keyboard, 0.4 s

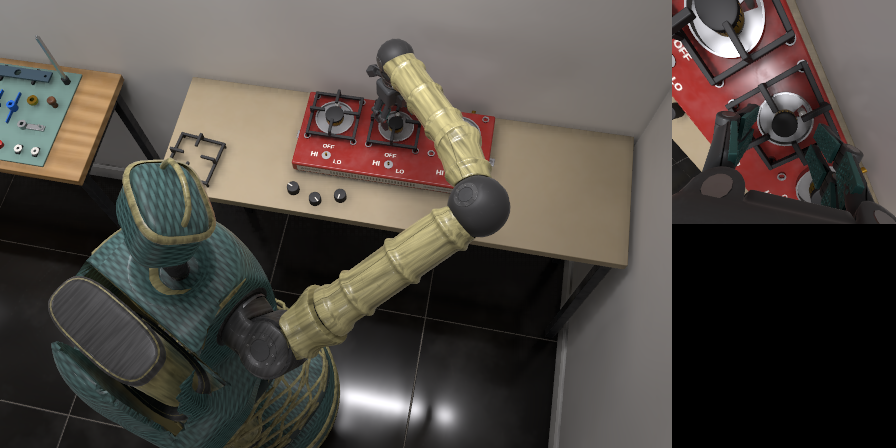R 39 1536 1000, 0 100 0, 84 0 55, 72. Base. Camera 2482, -7 91 41, 100 8 0

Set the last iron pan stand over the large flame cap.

> a41 r47 s4 q6
